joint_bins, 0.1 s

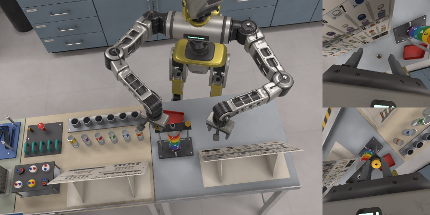R joints 102 23 -98 75 -79 90 67, 522 -106 282, 1 0 -100, -27 -96 0, 26. L joints 87 37 -82 92 88 -96 -144, 482 164 239, 0 0 -100, -32 -95 0, 74. Torso joints 454. Base. Camera 1116 150 1625, -45 -17 -88, -21 97 -8

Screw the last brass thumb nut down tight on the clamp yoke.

133 128 120 127 135 124 167 1 129 128 128 128 128 127 128 172 127 128 128 128
